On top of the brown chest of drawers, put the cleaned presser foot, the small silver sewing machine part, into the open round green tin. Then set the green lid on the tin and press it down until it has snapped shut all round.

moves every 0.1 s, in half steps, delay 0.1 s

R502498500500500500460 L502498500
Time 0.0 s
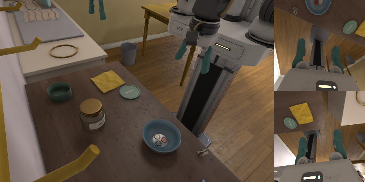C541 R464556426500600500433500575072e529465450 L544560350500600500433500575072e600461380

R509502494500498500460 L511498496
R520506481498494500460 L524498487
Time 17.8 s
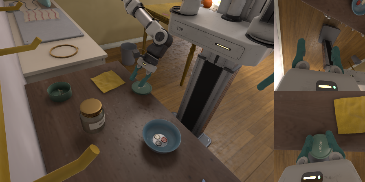C541 R508606385452580464426485565034e492535465 L590559320500600500433500575072e612459378

R505496503504468554500
R507494505506472556500
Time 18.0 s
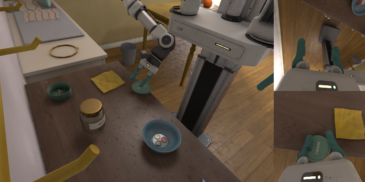C541 R508606385442570458423470556034e492533460 L590560320500600500433500575072e612459378

R510494506508474558500e506510431
R521494514511476559500e511522428
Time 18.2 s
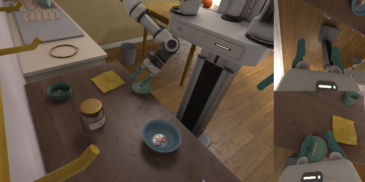C541 R509606386433558453426452547034e492533454 L590559320500600500433500575072e612459378

R545492529515478558500e523538417
R564494541519480559500e525578456
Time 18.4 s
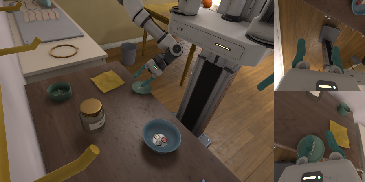C541 R511605387427545449434436538034e493535447 L590559320500600500433500575072e612459378

R574500547522482555500e535646568
R570504548525488550500e553664634
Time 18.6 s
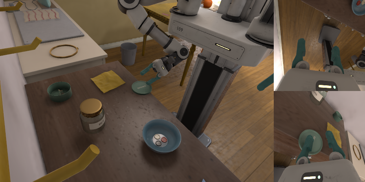C541 R519605392423533446446420528034e495541441 L590560320500600500433500575072e612459378

R554518542535488548500e558620600
R533538530545486546500e544566542
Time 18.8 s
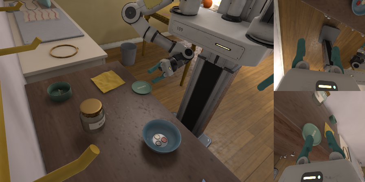C541 R526605397420525446460410517034e500559454 L590559320500600500433500575072e612459378

R516544515543488536500e527534519
R506536507532490524500e518522517
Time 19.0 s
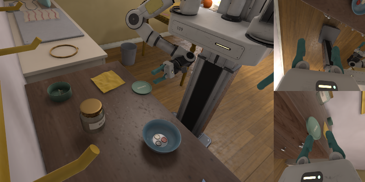C541 R529610400419521445475403500034e505566459 L590559320500600500433500575072e612459378

R501520504517496511500e509510512
R499508504507498503500e503504505
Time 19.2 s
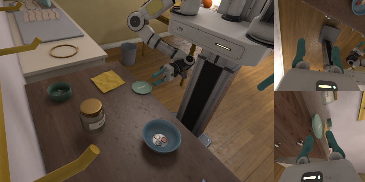C541 R529613400419521445482402489034e507569461 L590560320500600500433500575072e612459378

R500500502
R500498500500500500500
